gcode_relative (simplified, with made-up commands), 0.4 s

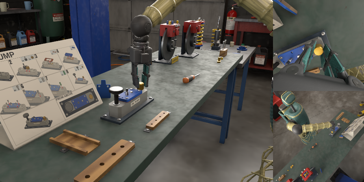R 710 103 91, 0 1 -100, -74 -67 -1, 27. Camera 326 1094 453, 35 -87 -36, -93 -38 0

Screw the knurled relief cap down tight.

G91 G1 X0.7 Y0.2 Z0.3 A0.1 B0.1 C-37.4 S38.7
